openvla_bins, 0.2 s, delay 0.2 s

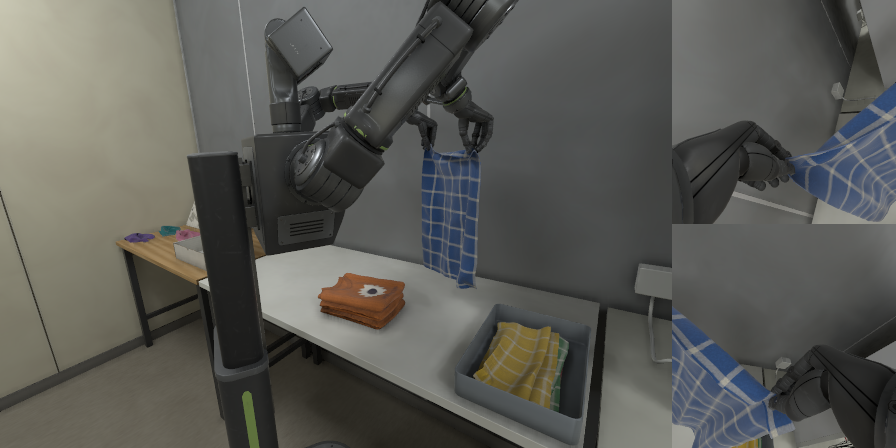R 344 -191 804, 13 94 32, 96 -21 21, 0, tips 13 28 105, 18 40 105, 4 41 107, -10 38 102, -23 40 91. L 293 -244 1022, 14 95 27, -96 19 -18, 0, tips 14 -41 104, 20 -46 107, 3 -37 105, -11 -39 102, -23 -40 92. Base. Camera 547, -6 -97 -25

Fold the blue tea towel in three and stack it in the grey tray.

128 128 128 128 128 128 0 128 128 128 128 128 128 128 128 128 128 128 128 128 128 128 128 128 128 128 128 128 0 128 128 128 128 128 128 128 128 128 128 128 128 128 128 128 124 134 102
